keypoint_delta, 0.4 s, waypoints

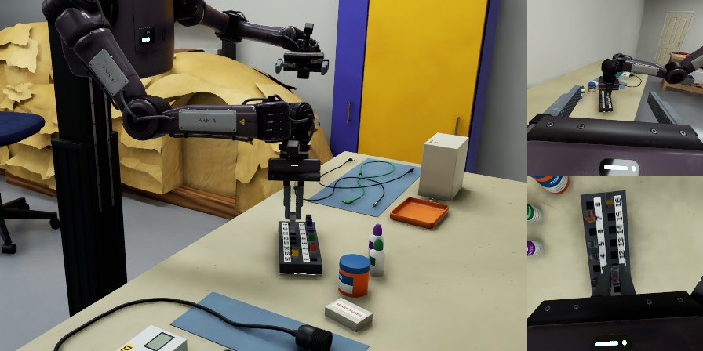R 73 479 1127, 0 96 -28, -100 0 1, 12. L 103 222 1508, -15 8 -98, -99 1 16, 110. Camera 555, 1 33 94, 100 -2 0

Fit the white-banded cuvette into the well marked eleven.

R501504500495500498504500498 L500500500500500500500500500
